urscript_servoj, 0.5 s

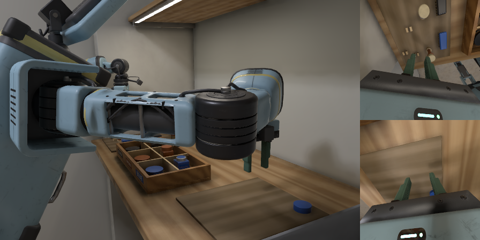R joints 113 67 -78 101 88 -96 -45, 501 -403 88, -1 0 -100, 98 -19 -1, 48. L joints 139 63 -99 105 -80 95 2, 491 353 154, 0 0 -100, -64 -77 0, 24. Torso joints 350. Base. Camera -85 -843 358, 59 78 -19, 79 -61 -4
servoj([1.9808, 1.1687, -1.3584, 1.7576, 1.5435, -1.6715, -0.7925]) # right
rq_move(143) # right
servoj([2.4243, 1.0994, -1.7236, 1.8348, -1.4026, 1.6591, 0.0419]) # left
rq_move(199) # left
set_torso([0.350])
set_base([0.000, 0.000, 0.0000])

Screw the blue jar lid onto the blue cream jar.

servoj([1.9452, 1.2511, -1.3537, 1.5149, 1.5129, -1.6306, -1.8844]) # right
rq_move(145) # right
servoj([2.4291, 1.0992, -1.7211, 1.8341, -1.4001, 1.6645, 0.0423]) # left
set_torso([0.348])
